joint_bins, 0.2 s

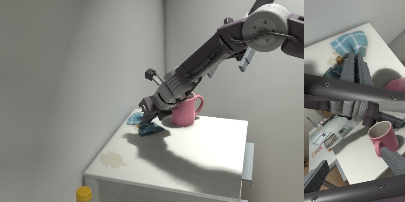R joints 33 46 103 62 80 52, 440 -167 1033, 21 90 -38, 86 -36 -36, 110. L joints -11 67 68 77 22 81, 666 -23 899, 52 -46 -72, -66 -75 0, 5. Torso joints 693. Camera 349 897 1410, 28 -86 -42, -96 -29 -3

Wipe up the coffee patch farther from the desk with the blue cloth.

128 128 128 128 128 128 255 131 125 132 120 122 142 10 128
